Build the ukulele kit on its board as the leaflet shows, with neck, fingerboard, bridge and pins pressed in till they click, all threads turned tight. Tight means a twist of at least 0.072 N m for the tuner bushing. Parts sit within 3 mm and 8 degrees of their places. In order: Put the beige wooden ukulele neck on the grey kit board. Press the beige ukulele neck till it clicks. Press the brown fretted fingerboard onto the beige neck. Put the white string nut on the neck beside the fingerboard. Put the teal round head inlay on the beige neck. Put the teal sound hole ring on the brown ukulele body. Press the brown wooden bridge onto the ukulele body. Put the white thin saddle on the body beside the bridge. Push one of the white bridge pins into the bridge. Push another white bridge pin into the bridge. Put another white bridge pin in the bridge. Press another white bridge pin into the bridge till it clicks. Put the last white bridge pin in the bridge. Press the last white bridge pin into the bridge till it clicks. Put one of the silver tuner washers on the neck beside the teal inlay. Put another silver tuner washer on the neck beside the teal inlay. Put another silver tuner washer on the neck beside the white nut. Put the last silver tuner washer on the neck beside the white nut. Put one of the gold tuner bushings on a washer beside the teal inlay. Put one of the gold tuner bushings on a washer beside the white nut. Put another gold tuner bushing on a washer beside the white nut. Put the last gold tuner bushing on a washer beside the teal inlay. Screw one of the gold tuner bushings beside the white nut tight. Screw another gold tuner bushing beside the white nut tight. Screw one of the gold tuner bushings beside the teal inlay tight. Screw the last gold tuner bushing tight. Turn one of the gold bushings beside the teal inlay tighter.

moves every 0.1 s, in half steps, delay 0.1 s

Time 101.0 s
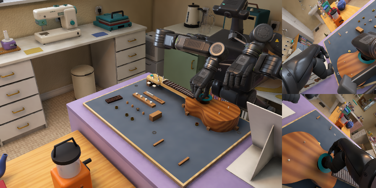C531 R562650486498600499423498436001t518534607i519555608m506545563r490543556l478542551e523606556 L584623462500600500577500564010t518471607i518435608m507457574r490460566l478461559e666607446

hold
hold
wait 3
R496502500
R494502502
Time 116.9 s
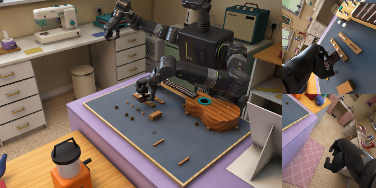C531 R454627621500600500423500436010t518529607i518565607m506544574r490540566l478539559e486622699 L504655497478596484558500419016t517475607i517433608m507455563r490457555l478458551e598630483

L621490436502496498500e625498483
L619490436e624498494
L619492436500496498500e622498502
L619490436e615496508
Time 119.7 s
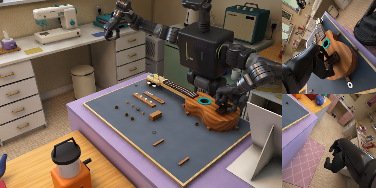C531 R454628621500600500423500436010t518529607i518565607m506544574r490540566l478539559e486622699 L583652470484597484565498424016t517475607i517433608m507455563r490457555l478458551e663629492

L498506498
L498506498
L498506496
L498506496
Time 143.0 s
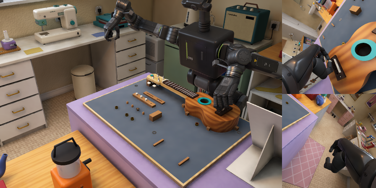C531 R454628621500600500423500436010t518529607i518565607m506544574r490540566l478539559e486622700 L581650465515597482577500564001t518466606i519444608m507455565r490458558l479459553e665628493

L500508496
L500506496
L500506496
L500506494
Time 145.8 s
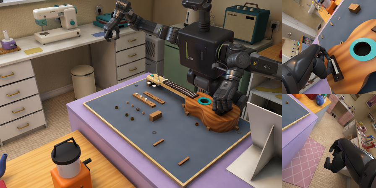C531 R454628621500600500423500436010t518529607i518565607m506544574r490540566l478539559e486622699 L581653465515597483577499564001t517466606i520445608m507455563r490457556l478459551e665628493

hold
hold
Lt502487493i502512492
Lt501495497i501505497
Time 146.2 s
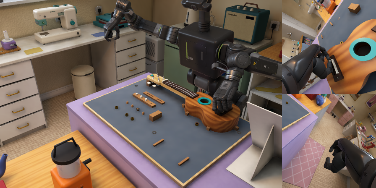C531 R454628621500600500423500436010t518529607i518565607m506544574r490540566l478539559e486622700 L581653465515597482577499564001t517466607i519445608m507455563r490457556l478459551e665628493

Lt500501500i501500500
Li500499500
Lt500503501i500498500
Lt500503500i500497500
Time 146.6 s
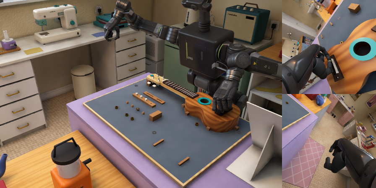C531 R454628621500600500423500436010t518529607i518565607m506544574r490540566l478539559e486622700 L581653465515597483577499564002t517467606i519444608m507455563r490457556l478459551e665628493

Lt500504500i500497500
Lt500502500
Lt500499500i500497501
Lt500497500i500497501
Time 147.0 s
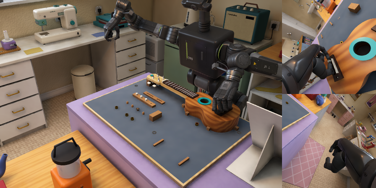C531 R454628621500600500423500436010t518529607i518565607m506544574r490540566l478539559e486622700 L581653465515597483577499564007t517470607i519442608m507455563r490457556l478459551e666628493

L498500498t500498500
L494490500i499498501
L484478505t500502500i499497501m500500501r500500501
L457480520i499496500m500501505r500501502l500501501
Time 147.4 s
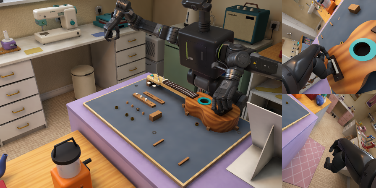C531 R454628621500600500423500436010t518529607i518565607m506544574r490540566l478539559e486622700 L580651465515597483577499564007t517469607i519439609m507455563r490457556l478459551e664628492

L428492540i499497499m500500506r500502506l501502505
L405506553i499499499m500500506r500501504l501501504
L393514560t501500500m499500506r500503504
L389518562r500502504l501502503e392498466
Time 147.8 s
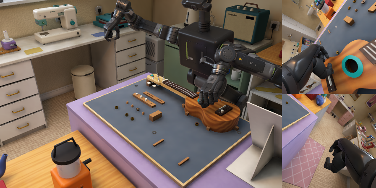C531 R454628621500600500423500436010t518529607i518565607m506544574r490540566l478539559e486622700 L563651475515597483577499564009t517470607i518436608m507456571r490459561l479460555e647629484

L387518566m500501503l501502503e380490474
L389516564
L391518564m500500501r500499501l500500501
L389518564498500500500r500499501l500499501
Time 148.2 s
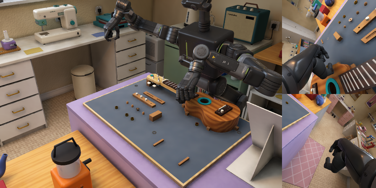C531 R454628621500600500423500436010t518529607i518565607m506544574r490540566l478539559e487622700 L542653488516597483577499564009t518470607i518436608m506457574r490461565l479462558e621628480

L389518564r500499501
L389518564l500499501
L391520562r500500501e385492530
L395520560
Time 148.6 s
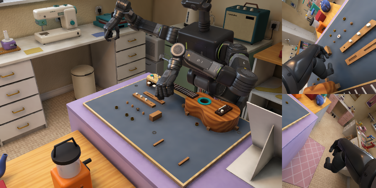C531 R454628621500600500423500436010t518529607i518565607m506544574r490540566l478539559e487622700 L520657501516597482577499564009t518470607i518436608m506457574r490460566l479461559e596629484

L405522555
L424532544
L444542531500500502500
L469542514
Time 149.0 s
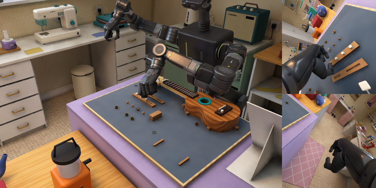C531 R454628622500600500423500436010t518529607i518565607m506544574r490540566l478539559e486622700 L504662510516597482577499564009t518470607i518436608m506457574r490460566l479461559e580630491

L488536503
L498524498
hold
hold
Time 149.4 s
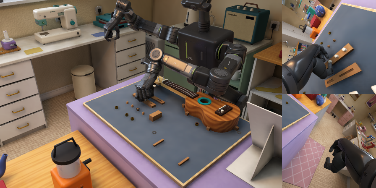C531 R454628621500600500423500436010t518529607i518565607m506544574r490540566l478539559e486622700 L503666511515597482577500564009t518470607i518436608m506457574r490460566l479461559e579633491

hold
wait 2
L502504498t500497500i500503500
Lt500495500i501505500
Li501505500
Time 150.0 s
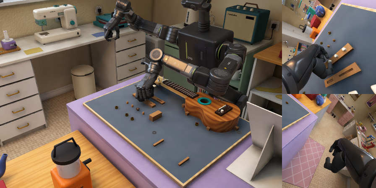C531 R454628621500600500423500436010t518529607i518565607m506544574r490540566l478539559e486622700 L503667511515597482577500564005t518468607i518438608m506457574r490460566l479461559e579633491

L498502498t500497500i501505500
L498502498500500498500i500505500
Lt500501500i500505500
Lt500501498i500502498r500500499
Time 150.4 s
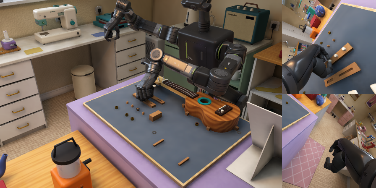C531 R454628621500600500423500436010t518529607i518565607m506544574r490540566l478539559e486622700 L503666511516597481577500564001t518466607i518443609m506457574r490460566l479461559e579633492

Lt501497497i501503497m500500497r500500497l500500498
Lt501494496i501504496l501500497
Lm500500497r500500497
Lt500494498i501506498m500500497r500500497l501499497
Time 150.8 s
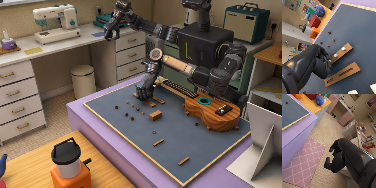C531 R454628621500600500423500436010t518529607i518565607m506544574r490540566l478539559e486622700 L503666511516597481577500564000t518465605i519444607m506456571r490460563l479461557e579633492

L498500496m500500497r500500497
L498494496t500497499i501504498m500500497r500500497l500500498
L500488498t500498499i500503498m500500497r500500497l500500498
L502484498m500500497r500499498
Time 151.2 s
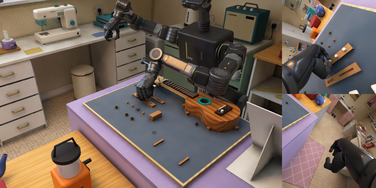C531 R454628621500600500423500436010t518529607i518565607m506544574r490540566l478539559e486622700 L503665511516597481577500564000t518465606i519444608m506456567r491460560l479460554e578632492

L508476492500498500500l500499499
L517470483500496500500m500499499l500499499e516472491
L540470468500492500500r499499499e541460478
L564474453500488500500e566450468
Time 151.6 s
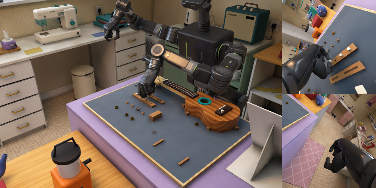C531 R454628621500600500423500436010t518529607i518565607m506544574r490540566l478539559e486622700 L507659509516597481575500566000t518465606i519444608m506456565r490459558l479459553e582628490

L587478437500482500500i501504498m500500499r499499499e592444461
L600478429502480500500t500496499i501505498r500499499e606456462
L608480422502480500500t500495499i501506498l500499499e612474468
L608478422502480500500t501494498i501506497m500499499r500499499
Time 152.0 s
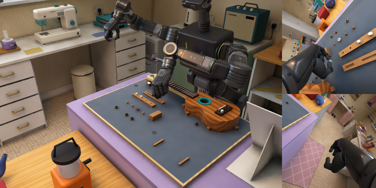C531 R454628621500600500423500436010t518529607i518565607m506544574r490540566l478539559e486622700 L526655496518597484566500575000t517465606i519444608m506456564r490458557l478459552e601621483

L608478422500478498500t501493497i501507496r500499499
L608478422500478498500m500500499l500500499
L608478426500478498500t501492497i502508496m500500499r500499499
L612478428500480498500t501493497i502507496
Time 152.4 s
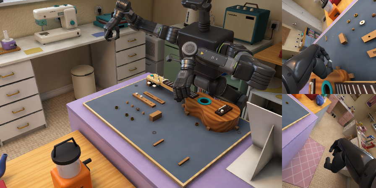C531 R454628621500600500423500436010t518529607i518565607m506544574r490540566l478539559e487622700 L548650482520597487555500584000t517465606i519444608m506455563r490457556l478458551e622621480

L617478438500480500500t501496498i501505497e625496513
L619478446500480500500
L620482460502480500500m500500501r500500501l501500501
L615488472502480498500r500501501
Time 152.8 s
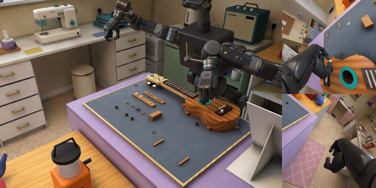C531 R454628621500600500423500436010t518529607i518565607m506544574r490540566l478539559e487622700 L571645472521597490543500590001t518465606i519444608m506455563r490457556l478458551e644622484

L597500481500484498500
L575514484500488498500
L542526490t500494498i501506497
L516530493r500499499
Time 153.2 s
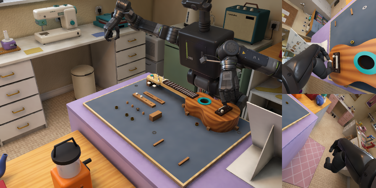C531 R454628621500600500423500436010t518529607i518565607m506544574r490540566l478539559e486622700 L587646470523597492535500594001t518465606i519444608m506455564r490458557l479458552e657625489

L500524496m500500499l500500499
hold
hold
L500502498
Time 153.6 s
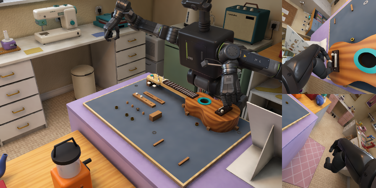C531 R454628621500600500423500436010t518529607i518565607m506544574r490540566l478539559e486622700 L587649470523597492535500594001t517465606i519444608m506455563r490457556l478458551e658625489

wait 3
L498506498502498500500
L498508500506498500500
L498510500508498500500
L498510498
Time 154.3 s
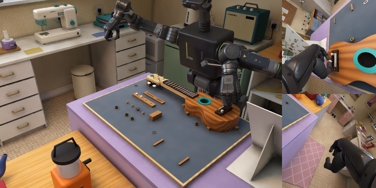C531 R454628621500600500423500436010t518529607i518565607m506544574r490540566l478539559e487622700 L587649470523597494535498594001t517465606i519444608m506455563r490457556l478458551e658625489

L498508496
L500508494
hold
L502506494
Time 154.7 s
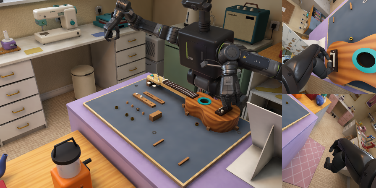C531 R454628621500600500423500436010t518529607i518565607m506544574r490540566l478539559e487622700 L587651470523597495534496594001t517465606i519444608m506455563r490457556l478458551e658626489

L500506496
Lt501497498i501504497m500500501
L498506498r500501501l500500501
L498508498t501497499m500501502
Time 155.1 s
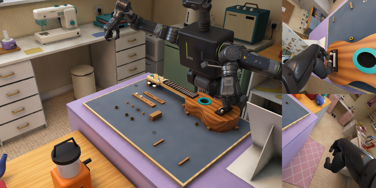C531 R454628621500600500423500436010t518529607i518565607m506544574r490540566l478539559e487622700 L587651470523597495534496594001t517465606i519444608m506455563r490457556l478458551e658626489

Lt501496499
Li501505498l501501501
Lt501495499
Lt501494498i501506497m500499499r499499499l501500500
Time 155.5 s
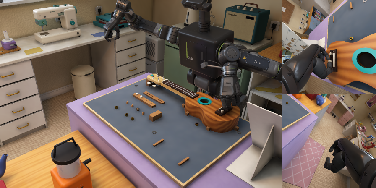C531 R454628621500600500423500436010t518529607i518565607m506544574r490540566l478539559e487622700 L587651470523597495534496594000t517465606i519444608m506456565r490458557l478459552e658626489

Li501507496l500499499
Lt502491496i502509495
L500508498t502486493i503514492
L500512498t503485492i503515490
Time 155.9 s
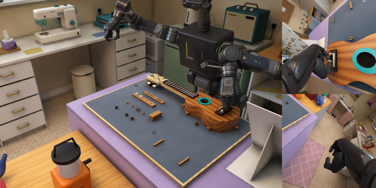C531 R454628621500600500423500436010t518529607i518565607m506544574r490540566l478539559e487622700 L587651470523597495534496594000t518465606i520444608m506455564r490457556l478458551e658626489

L500516498i502516490m500500499
L500518496t503485492
L500520496
L500522496
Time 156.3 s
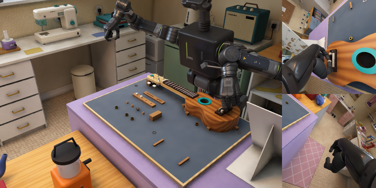C531 R454628622500600500423500436010t518529607i518565607m506544574r490540566l478539559e486622700 L587652470523597495534497594000t517465606i519444608m506455563r489457556l478458551e658626489

L500524496
L500522498
L500524498
L498504494500500500500
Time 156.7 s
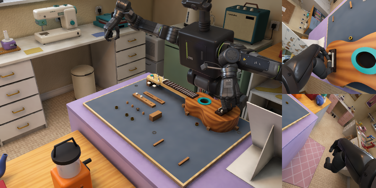C531 R454628622500600500423500436010t518529607i518565607m506544574r490540566l478539559e486622699 L587653470522597495534497594001t517465606i519444608m506455563r489457556l478458551e659626489

L500504496502500498500
hold
R500500498 L500506498t502484491r500500499
hold
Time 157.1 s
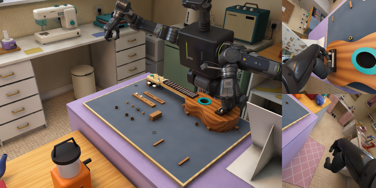C531 R454628621500600500423500436010t518529607i518565607m506544574r490540566l478539559e486622699 L587653470523597495534497594001t517465606i519445608m506455563r489457556l478458551e659626489

hold
hold
Li502514491
Lt501492496i501507496
Lt500501500i500501500
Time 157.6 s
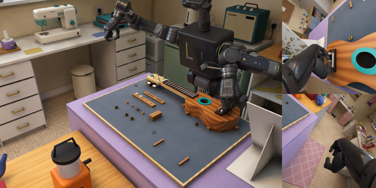C531 R454628621500600500423500436010t518529607i518565607m506544574r490540566l478539559e487622700 L587653470523597495534497594001t517465606i520445608m506455563r490457556l478458551e659626489

Li500499500
Lt500502500i500498500
Lt500503500i499497500
Lt500504501i499497500
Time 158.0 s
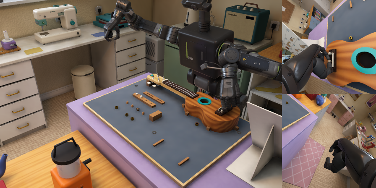C531 R454628621500600500423500436010t518529607i518565607m506544574r490540566l478539559e487622700 L587653470523597495534497594003t517467606i519443608m506455563r490457556l478458551e659626489

Lt501503501
Lt501503501i500499500
hold
hold
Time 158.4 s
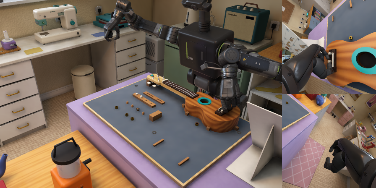C531 R454628621500600500423500436010t518529607i518565607m506544574r490540566l478539559e487622700 L587653470523597496534496594006t516469606i519441608m506455563r490457556l478458551e659626489

L494494500t502502501
L488482505500502500500t502504501i500499500
L465478516500506500500t502505501i499496500m500501505r500502504l501502502
L438488531500512500500t501502501m500501506r500501504l500501503
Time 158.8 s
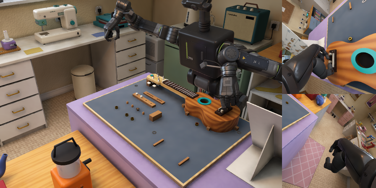C531 R454628621500600500423500436010t518529607i518565607m506544574r490540566l478539559e487622700 L586651471523597495535496594009t518472607i519440608m506455563r490457556l478458551e657626489

L408500545500516500500t500498500m500500506r500502507l501502506
L395510554498518500500t499496500m500500506l500501504
L389514558498518500500t499497499m500501505r500500504e403484475
L387516560498518500500m500500502r500500502l500500502e399462485
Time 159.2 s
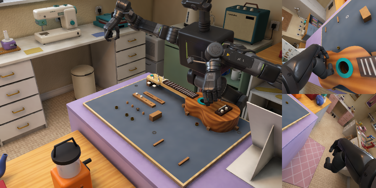C531 R454628621500600500423500436010t518529607i518565607m506544574r490540566l478539559e487622700 L568650480523597492544497590009t518471607i518437608m506456571r490460563l478461557e643624483

L387514558500518500500m500500502r500500502e402446495
L387514558500518502500e400456501
L389516558500520502500r500500501l501500501e400468507
L387518558500520502500r500500501e399466515
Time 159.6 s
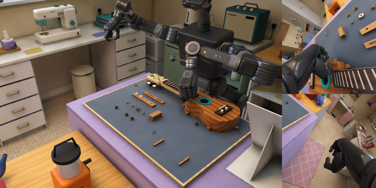C531 R454628622500600500423500436010t518529607i518565607m506544574r490540566l478539559e487622700 L546653492521597489555498584008t517470606i518437608m506456574r490459565l478461558e621617481

L387516558498520502500e399470521
L389516558498518502500l500500501e397482527
L389516558500518502500e401492531
L389518558500518502500e404496537
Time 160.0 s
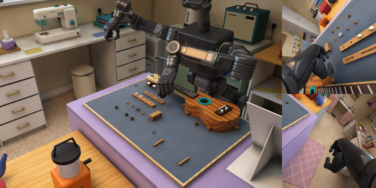C531 R454628621500600500423500436010t518529607i518565607m506544574r490540566l478539559e487622700 L522656505519597485566499575008t517470606i518437608m506456574r490459566l479461560e594612486

L391518556498518502500e410498541
L399522551498518502500e418502542
L416528542500516502500e436504537
L438536531500512502500
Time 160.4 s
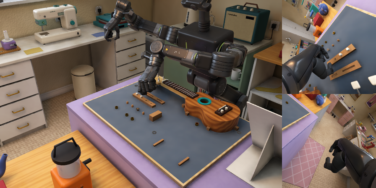C531 R454628622500600500423500436010t518529607i518565607m506544574r490540566l478539559e487622700 L502660515517597482575499566008t517470606i518437608m506456574r490459566l478461560e577614495

L463538516
L482538505
L496528498
hold
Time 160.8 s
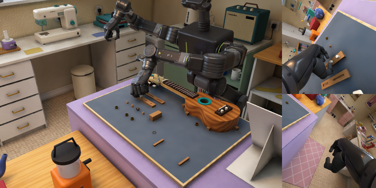C531 R454628621500600500423500436010t518529607i518565607m506544574r490540566l478539559e487622700 L497666518516597481576500565008t517470606i518437608m506456574r490459566l478461560e573617497

L500506496
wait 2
L500502498
L500502498502502500500t500498500i500503499
Lt501495500i501506499
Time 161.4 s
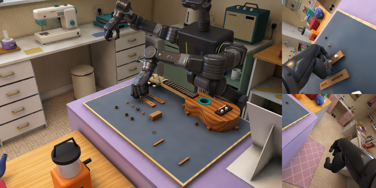C531 R454628621500600500423500436010t518529607i518565607m506544574r490540566l478539559e487622700 L497666518516597481576500564008t517470606i518437608m506456574r490459566l478461560e573617496

Li501505500
Lt500497500i500505500
Lt500498500i501505500
Lt500502499i500501499
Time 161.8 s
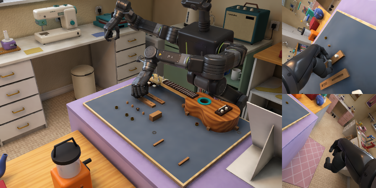C531 R454628621500600500423500436010t518529607i518565607m506544574r490540566l478539559e487622700 L497666518515597482577500564001t518465606i518442608m506456574r490459566l478461560e573617496

L500504498t500499498i500502498m500500499r500500498l500500499
Lt501496497i501504497m500500497r500500497l501500497
Lt501494497
Lt501494498i501506498m500500497r500500497l501499497
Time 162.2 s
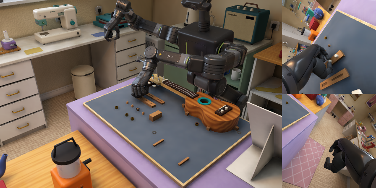C531 R454628621500600500423500436010t518529607i518565607m506544574r490540566l478539559e487622700 L497666518515597482577500564000t518465605i519444607m507456572r490459564l479461558e573617496

L498502498m500500497r500500497l501500498
L498498498t501493497i501507497m500500497l500500498
L498494498t500495498i501504498m500500497r500500497l500500498
L500488498t500497499i500503499m500500497l500500498
